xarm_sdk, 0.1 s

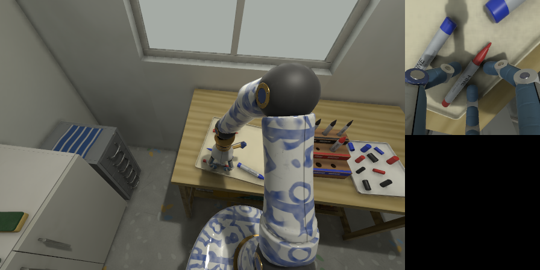R 420 133 21, 0 -1 -100, -100 8 0, 36, tips 0 -26 146, 23 13 146, -22 13 147. Base. Camera 14 161 750, 61 8 -79, 13 -99 0
arm.set_servo_cartesian([420.3, 133.1, 21.4, 179.9, -0.6, -94.7])
arm.set_gripper_position(215)
arm.move_thumb(0.0, -26.1, 146.3)
arm.move_index(22.5, 12.8, 146.2)
arm.move_middle(-22.5, 12.9, 146.5)
base.move(0.0, 0.0, 0.0)

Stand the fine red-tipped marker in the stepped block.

arm.set_servo_cartesian([420.4, 133.1, 21.6, 179.9, -0.6, -94.7])
arm.set_gripper_position(166)
arm.move_thumb(0.0, -22.5, 146.3)
arm.move_index(18.8, 10.9, 146.2)
arm.move_middle(-18.8, 11.0, 146.5)
base.move(-0.1, 0.1, 0.0)
